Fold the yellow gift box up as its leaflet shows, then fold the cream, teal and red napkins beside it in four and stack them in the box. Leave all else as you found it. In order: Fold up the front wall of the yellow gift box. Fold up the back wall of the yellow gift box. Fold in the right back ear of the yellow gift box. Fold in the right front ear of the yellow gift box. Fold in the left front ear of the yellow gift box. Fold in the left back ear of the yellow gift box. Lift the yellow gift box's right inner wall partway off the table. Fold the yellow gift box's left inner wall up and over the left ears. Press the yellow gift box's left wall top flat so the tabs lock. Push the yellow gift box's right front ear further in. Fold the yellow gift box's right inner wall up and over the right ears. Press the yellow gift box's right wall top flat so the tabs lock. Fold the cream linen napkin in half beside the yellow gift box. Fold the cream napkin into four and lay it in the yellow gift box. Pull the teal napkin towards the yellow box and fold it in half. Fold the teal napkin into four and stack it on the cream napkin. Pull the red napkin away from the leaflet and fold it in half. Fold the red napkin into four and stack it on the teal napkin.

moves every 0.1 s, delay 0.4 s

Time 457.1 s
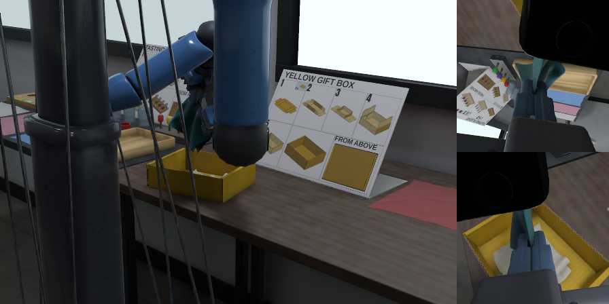C517 R489603624465553578587488547005e507574499 L481588636479577560412513453003e423574578

hold
hold
hold
hold
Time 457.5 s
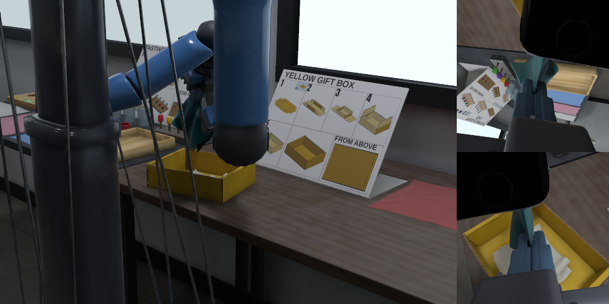C517 R489603625465553577587488547005e507574499 L481588636479577560412513453003e423574578

hold
hold
hold
hold
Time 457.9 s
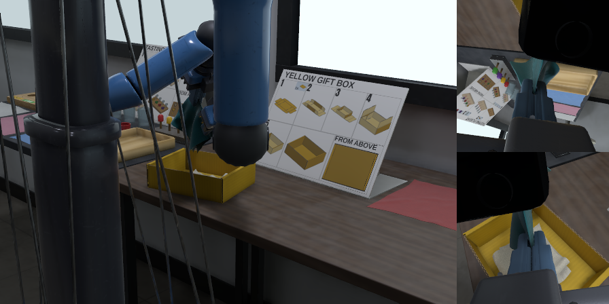C517 R489603625465553577587488547005e507574499 L481588636479577560412513453003e423574578

R500500500500500500525
hold
hold
hold
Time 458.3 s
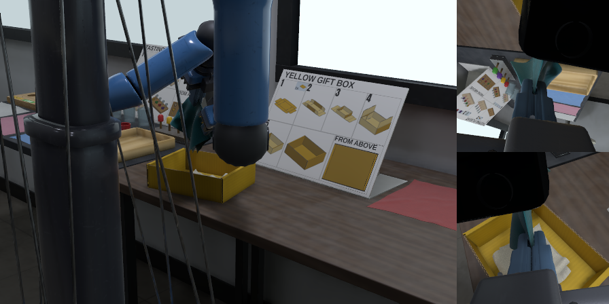C517 R489603625465553577587488547005e507574499 L481588636479577560412513453003e423574578

hold
hold
hold
hold
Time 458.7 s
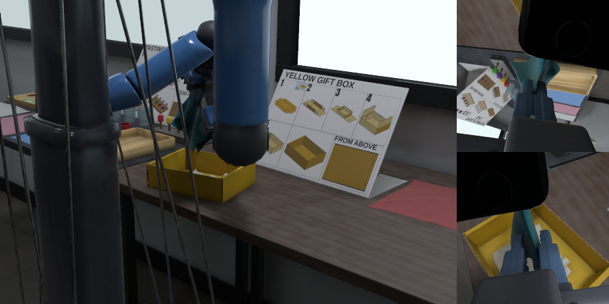C517 R489603625465553577587488547018e507574499 L481588636479577560412513453003e423574578

hold
hold
hold
hold
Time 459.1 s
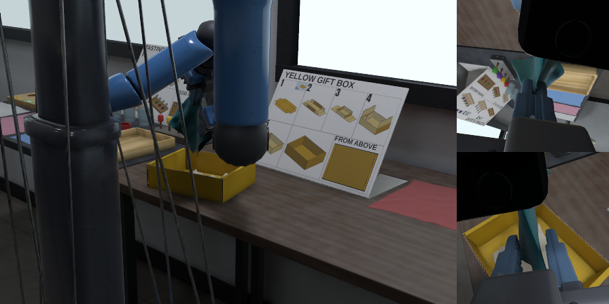C517 R489603625465553577587488547030e507574499 L481588636479577560412513453003e423574578

hold
hold
hold
R498499502503500501500
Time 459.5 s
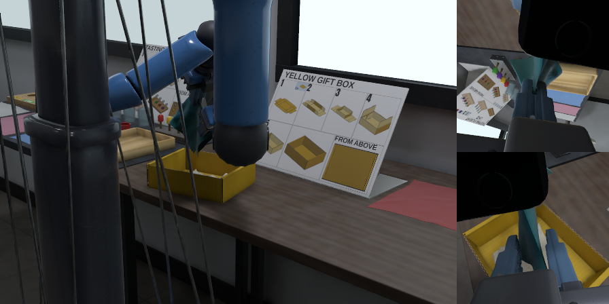C517 R489603625465553577587488547030e507574499 L481588636479577560412513453003e423574578

R497498504505500503503
R496498504506499504500
R497498504507499504504
R497498504507499503500
R497498504506499503500
hold
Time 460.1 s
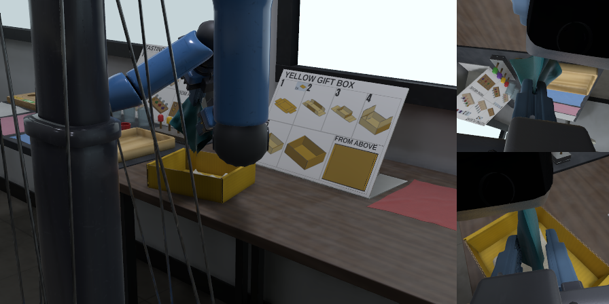C517 R488603626464548580588488547030e507574499 L481588636479577560412513453003e423574578

R499499501501500501500
hold
R500500500500500500496
hold
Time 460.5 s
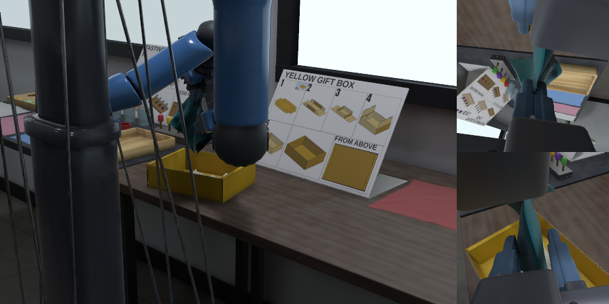C517 R487602627461539583588488547034e507574499 L481588636479577560412513453003e423574578

hold
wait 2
R500500500500500500496
hold
R500499500500500500496
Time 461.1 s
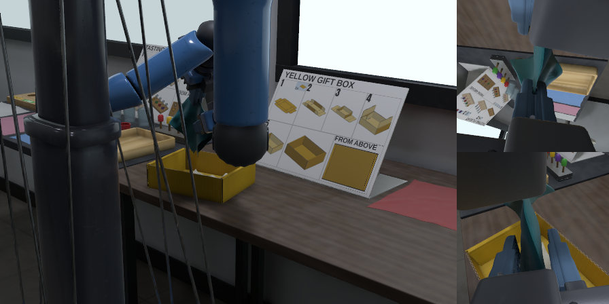C517 R487602628460538584588488547034e507574499 L481588636479577560412513453003e423574578

hold
R500500500500500500496
hold
R500500500500500500496
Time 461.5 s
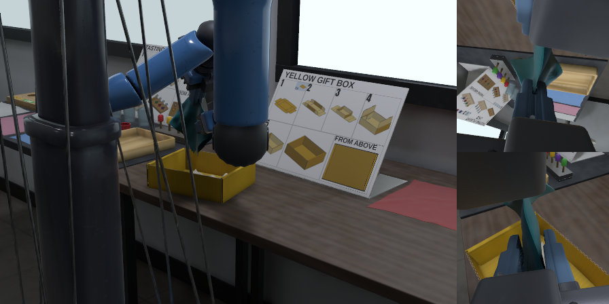C517 R487602628460538584588488547026e507574499 L481588636479577560412513453003e423574578

hold
R500500499500500500496
hold
R500499500500500500497
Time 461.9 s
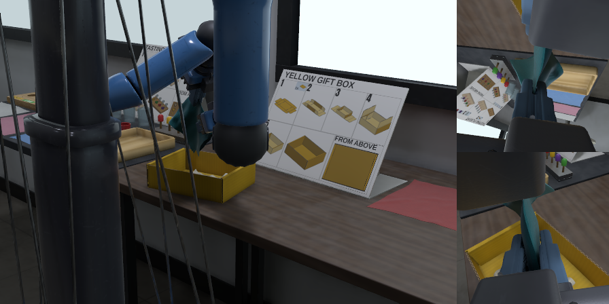C517 R487602628460538584588488547018e507574499 L481588636479577560412513453003e423574578

hold
R500500500500500500497
hold
hold
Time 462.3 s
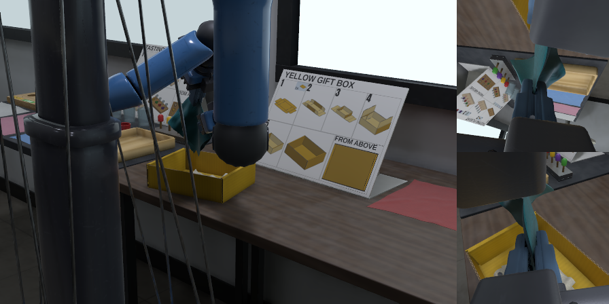C517 R487602628460538584588488547011e507574499 L481588636479577560412513453003e423574578

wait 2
R500499499496497497500 L499502501496498497500
R501499499492495493500 L497503501492496494500
R503499500491494492500 L496504501491494493500
R503499499491494492500 L497504501491494492500
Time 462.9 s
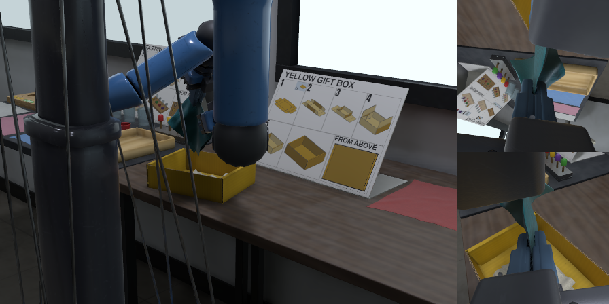C517 R487602628460538584588488547007e507574499 L481588636479577560412513453003e423574578

R502499499491494492500 L497504501491494492500
R502499499491494491500 L497505501492494491500
R503498499492494491500 L497505501492494491500
R502498499492494491500 L497504500492494491500
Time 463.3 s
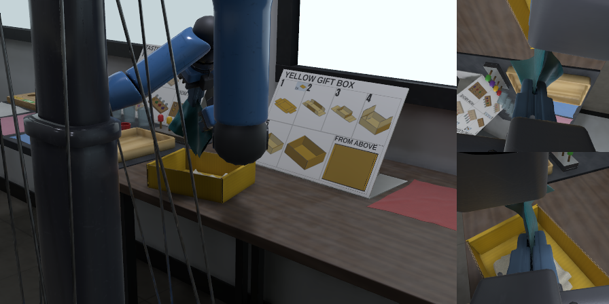C517 R487602627459549577583486553007e507574502 L480589637482584551416514447003e424574578

R502498500492494491500 L497504500492494491500
R502498500492494491500 L497504500492494491500
R502498500492494490500 L497504499493494491500
R502498500493494490500 L497505499493494491500
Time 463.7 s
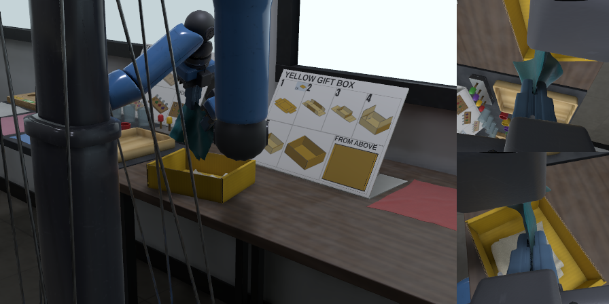C517 R488601627460562567577484562007e507574509 L479591637488591540423517439003e425574577

R501498500493494490500 L497505499493494490500
R501498500493494490500 L498505499493494490500
R502498500493494490500 L498505498494494490500
R502498501494494490500 L498505498494494490500
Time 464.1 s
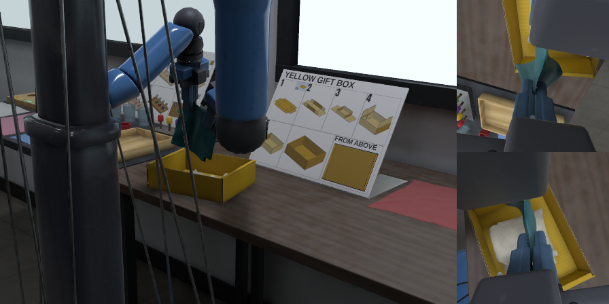C517 R489601627465577554567481571007e507574517 L477593637500597526432519429003e424574576

R501498501494494490500 L498505498494494490500
R501498501494494490500 L498504498494494490500
R500498500497496494500 L499502499
R500499500 L500501500499499498500
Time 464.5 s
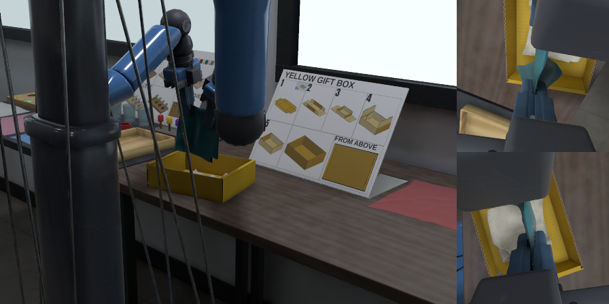C517 R490600627473587542558480579007e507572526 L476596637512598516442520421003e423574573

hold
hold
hold
hold
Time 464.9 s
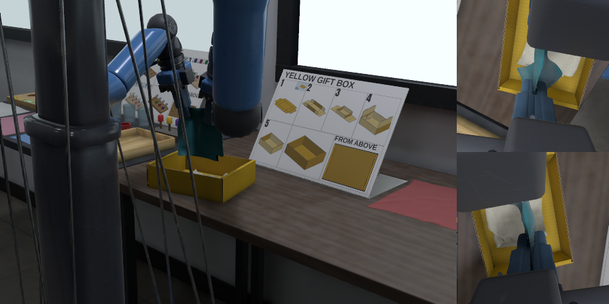C517 R490599627481592534548479585007e506571532 L475597636524597510452521415003e422574569

hold
hold
hold
hold
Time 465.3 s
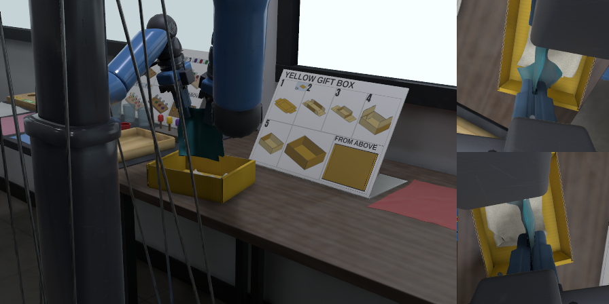C517 R491599627481592534548479585007e506571532 L476598636525596510452521415003e422574569

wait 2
R507499513500500499500 L507499512501500500500
R514498526501500499500 L514498525502500499500
R518498533502500499500 L518498533502500499500
R519499535502500499500 L519499535502500499500
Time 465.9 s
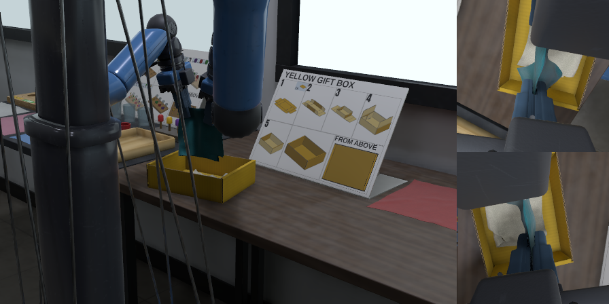C517 R491599627481592534548479585007e506571532 L475597636525596510452521415003e422574569

R520500535502500499500 L520501535502500499500
R519503533503500498500 L519503533502500498500
R516507529 L516507529503500498500
R513511525502500499500 L514511525503500499500
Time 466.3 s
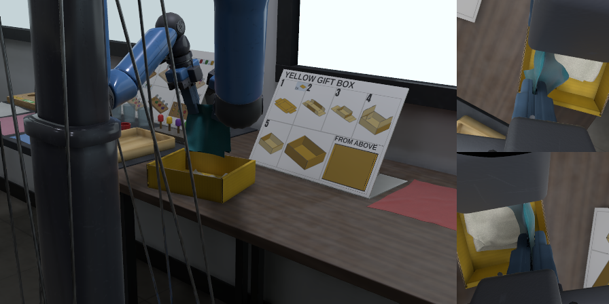C517 R497599638483592535548477585007e507568539 L482597647526596512452523416003e427574577

R511515519503500499500 L511515518503500499500
R507518511503500499500 L507518511
R501518502502500498500 L501518502502500499500
R496516494502500498500 L496516494503500498500
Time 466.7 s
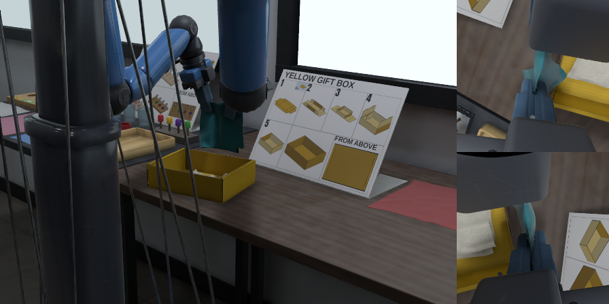C517 R505601653484591538547474584007e509563551 L490600661527595515452527416003e434574589

R491514485503500499500 L491514485
R488512478503500499500 L488511479502500499500
R487511475502500499500 L487510475502500499500
R486511474502500499500 L486511474502500499500
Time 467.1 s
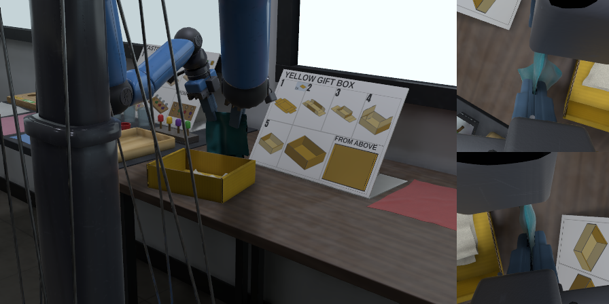C517 R507609656486590540547470583007e510561553 L492607665529594518452530417003e435574590

R486512475 L486512474
R487512477 L487512476
R492507486 L492508486
R498502495 L497503496
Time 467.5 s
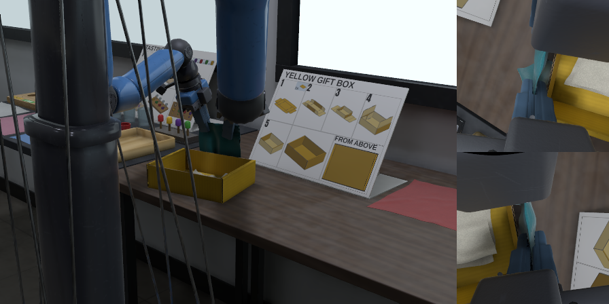C517 R502614647487589544546466582007e508566543 L487613656531593521453534418003e428574579

hold
hold
hold
hold
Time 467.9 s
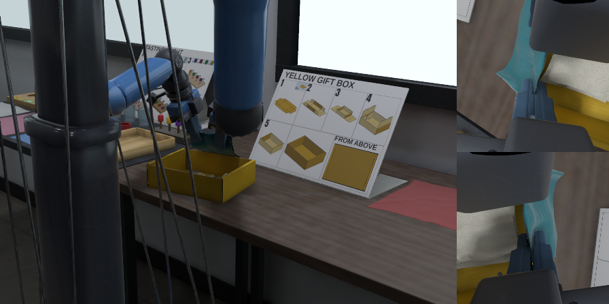C517 R497618639488589545546465582007e506570533 L482617648531593522453535419003e421574569

hold
R499499500
hold
hold
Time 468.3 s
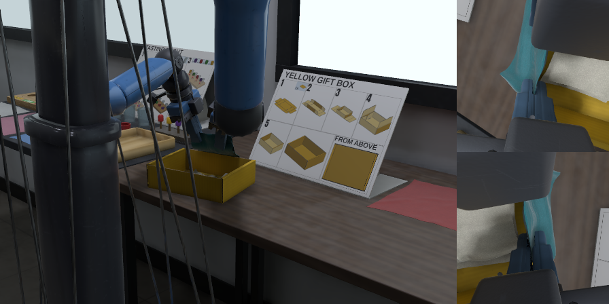C517 R497619639488589545546465582007e506570533 L482617648531593521453534419003e421574569

hold
hold
hold
R494506489 L494506490
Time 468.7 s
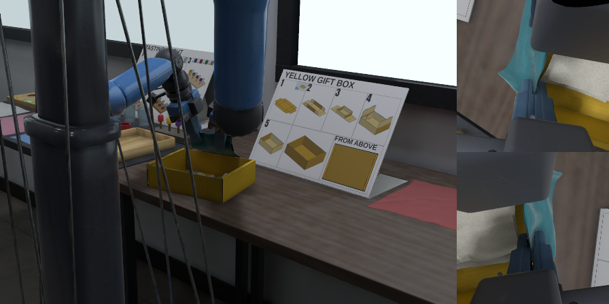C517 R497618639488589545546465582007e506570533 L482617648531593521453534419003e421574569

R489512479 L489512480
R487515476499500500500 L487515476
R488515478498500501500 L487515477499500501500
R489516480497500502500 L489515479497500501500
R490517481496500502500 L490516482496500502500
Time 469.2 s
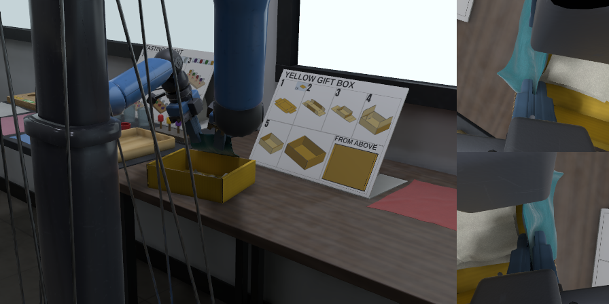C517 R496619637488589544546466582007e506571531 L481618647531593521453534419003e420573567

R491516484495500503500 L491517484495500503500
R492515486495500503500 L492516486494500503500
R494514489495500503500 L494514489494500503500
R495512491496500502500 L495511491496500503500
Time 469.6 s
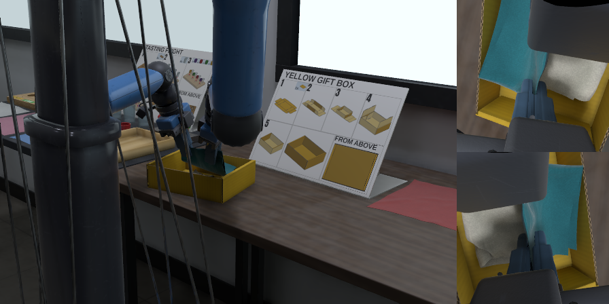C517 R491626627486590542547468583007e506573523 L476625636530593519453532418003e414571558

R497508494496500502500 L497509494496500502500
R498507496496499502500 L498506497496500502500
L499503499
R500501500499500501500
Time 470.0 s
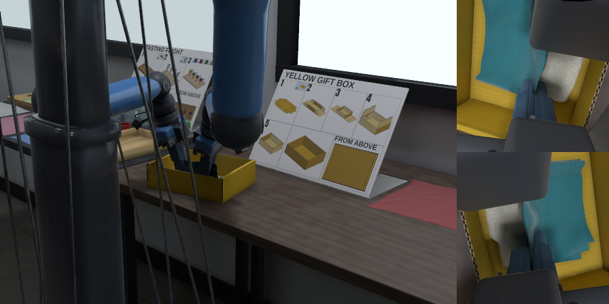C517 R487633621483592535548477585007e505573521 L472632630526596512452523416003e413570556

hold
hold
R499499500500500500514 L500500500500500500517
L500500500
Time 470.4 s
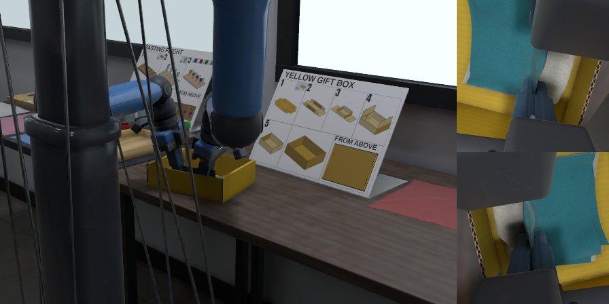C517 R486636619480593531548482586007e505573522 L471635629523597507451518415003e414571558

R500500500
hold
hold
hold
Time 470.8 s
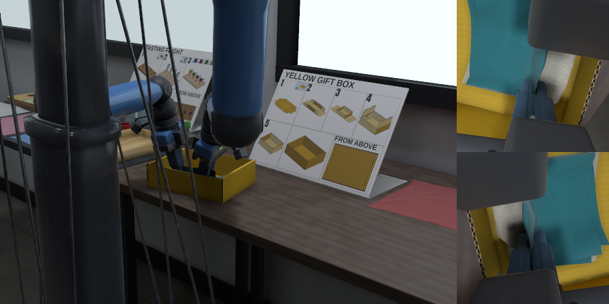C517 R486636619480593530548483586007e505573523 L471635628523597507451518415003e414571558

L500499499
R499498498499500501500 L499498498498500501500
R498495496497500502500 L498496496497500502500
R497493495495500502500 L497493495496500503500
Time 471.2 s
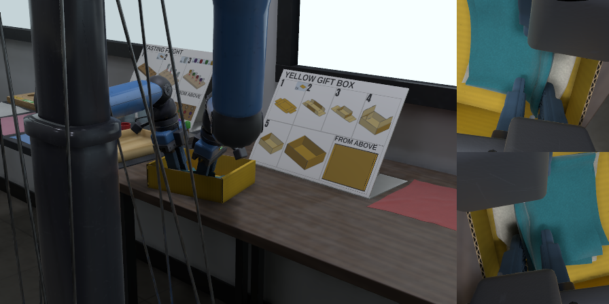C517 R486636619480593530548483586021e505573522 L471635629523597507451518415020e414571558

R497491494494500503500 L497491494494500503500
R497489494495500503500 L497489495494500503500
R497487495496500502500 L497487495496500502500
R498483497 L498484496498500501500
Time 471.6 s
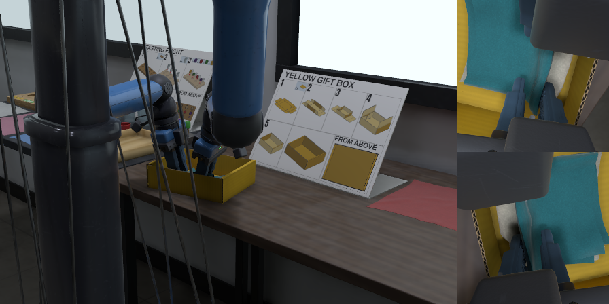C517 R486636619479593529549484586021e506573523 L471634628522597505451516414020e414571558

R499479499499500500503 L499480498499500500504
R501474502500500500500 L501474502501500500500
R504470506502500499509 L503469507502500499510
R507469512 L507468512
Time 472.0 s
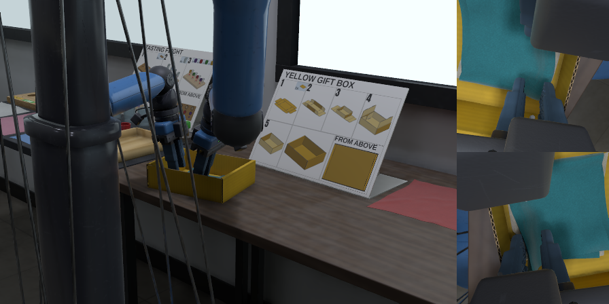C517 R484632616475594522549493587021e506573524 L469630626518598498450507414020e415571560

R508471515502500499500 L508471515501500499500
R505482511 L506483510
L502495503
R500499499
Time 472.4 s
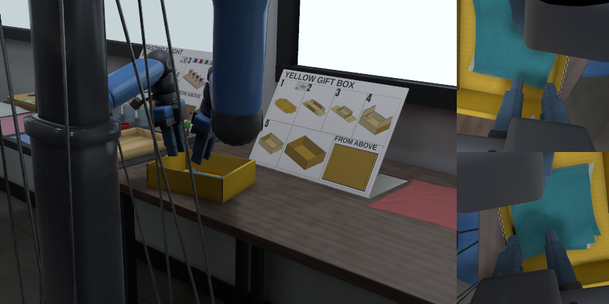C517 R485619617475594522549493587030e506572525 L470618626518598499450508414030e416572561

hold
hold
hold
R500501501
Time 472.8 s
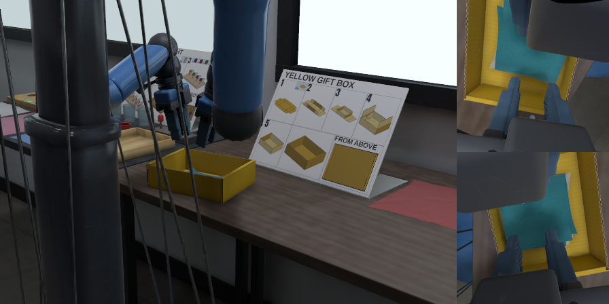C517 R487612622476594524549491587030e506571529 L472610630519598499450509414030e419573565

hold
hold
R500500500
hold
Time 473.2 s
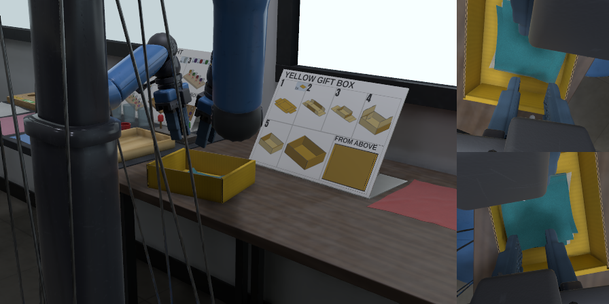C517 R487611621476594524549491587030e506571529 L472610630519598499450509414030e419573565

hold
R515498488498506500504
R531496477497513500508
R538495474497516501500
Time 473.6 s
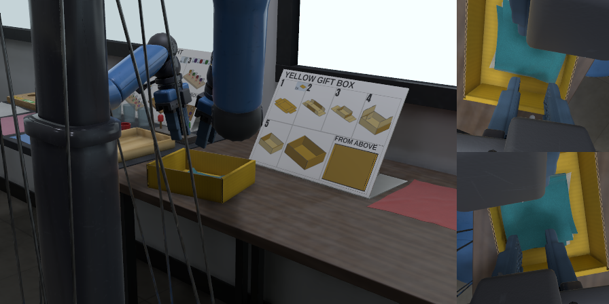C517 R487612621476594524549491587030e506571529 L472610630519598499450509414030e419573565

R538496474497515501512
R538497476496515500500
R539497478496515500504
R539498479496515500500
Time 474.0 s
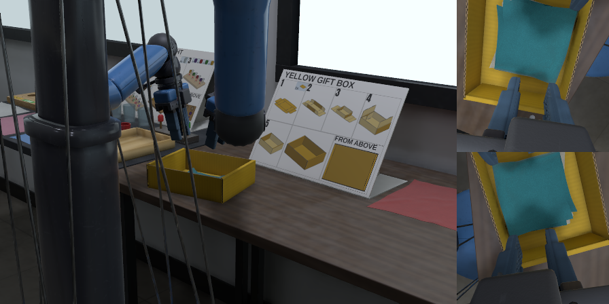C517 R494611616478595524557493582030e507573524 L472610630519598499450509414030e419573565

R540499480496516500504
R541500480496516500500
R541500480497515499504
R542500481497515499500
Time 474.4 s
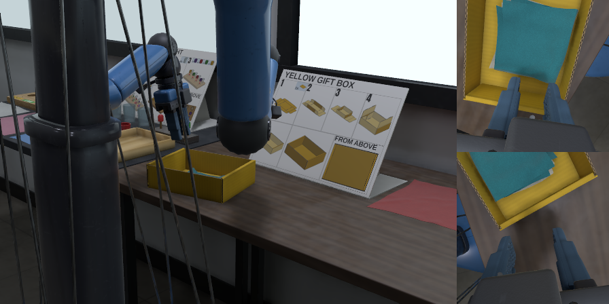C517 R513609604483596523577498564046e509574516 L472610630519598499450509414030e419573565

R542500483496515500504
R542501484496515500500
R542502484496516500503
R542503485496516500500
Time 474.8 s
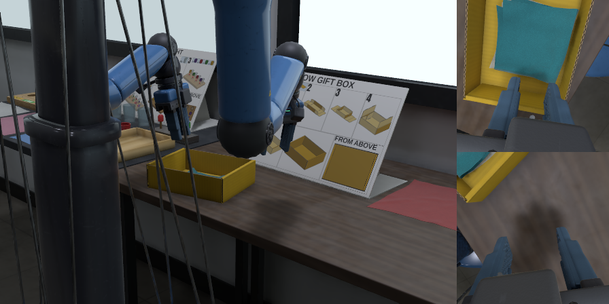C517 R531609595488597522590501544054e509574511 L472610630519598499450509414030e419573565

R543503486497515499504
R543503487497515499500
R543504488496515500504
R543505488496515500500
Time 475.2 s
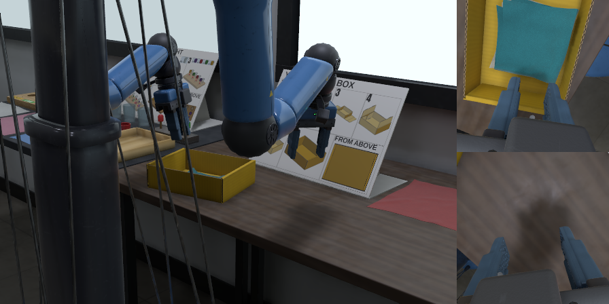C517 R550610588492598519598504521061e511574512 L472610630519598499450509414030e419573565

R543506489497515500504
R543507491497515500500
R543508492496515500504
R543509493496515499500
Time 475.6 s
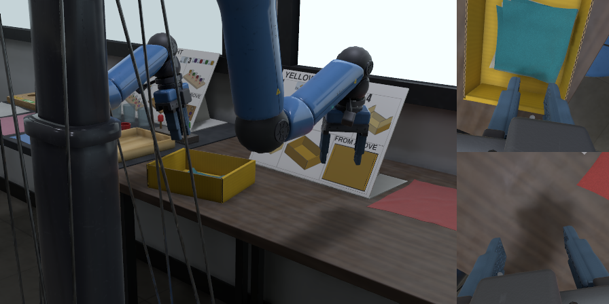C517 R569611582496599515600505498069e517573516 L472610630519598499450509414030e419573565

R542511494496515499504
R541515496497515500500
R540518498497516500504
R535524500497516500500
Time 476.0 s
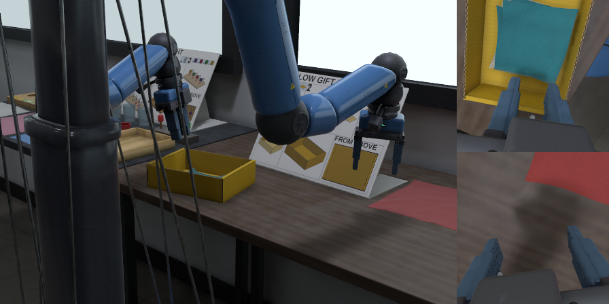C517 R588615577498599510597505475077e526571522 L472610630519598499450509414030e419573565

R530529502497515499503
R522535504496515499500
R513537504497514500500
R505524502498508500500
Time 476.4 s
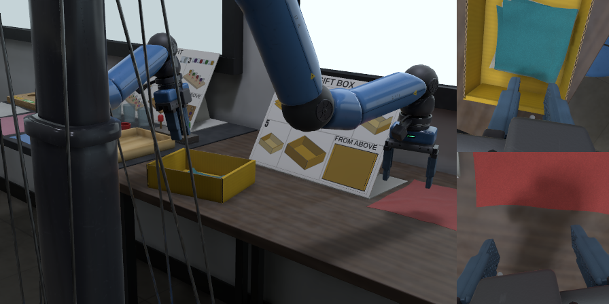C517 R606623576499600505588503452085e539566527 L472610630519598499450509414030e419573565

hold
hold
R499499500501500499500
hold
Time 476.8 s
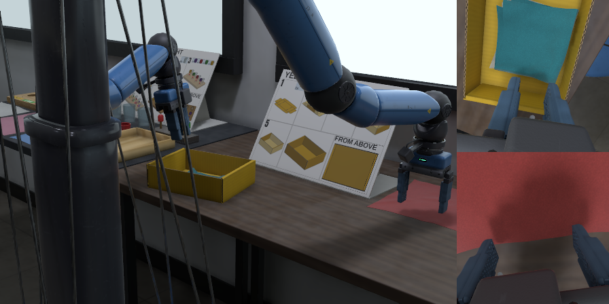C517 R615638577499600500576501435088e550559534 L472610630519598499450509414030e419573565

R500500500500500500500
hold
R500501501
R501506503
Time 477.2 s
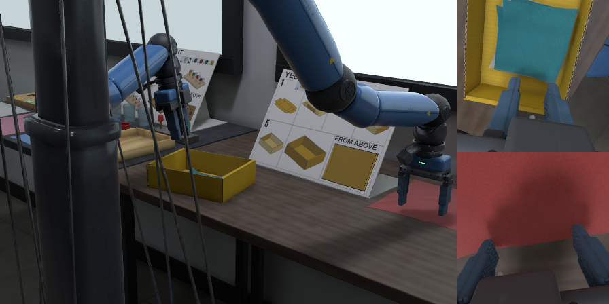C517 R615638577500600500575500434088e550558534 L472610630519598499450509414030e419573565

R502511504
R502511503
R501508501
R500505501
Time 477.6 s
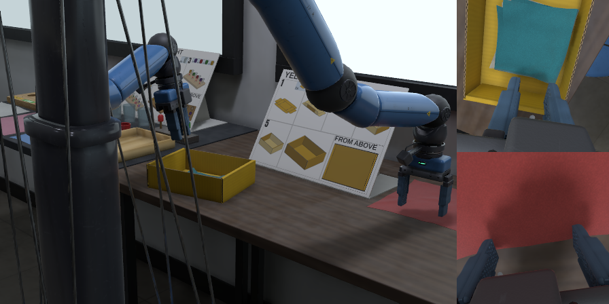C517 R615639577500600500575500434088e550558534 L472610630519598499450509414030e419573565

R500503500
R497502497
R494502493
R489502487
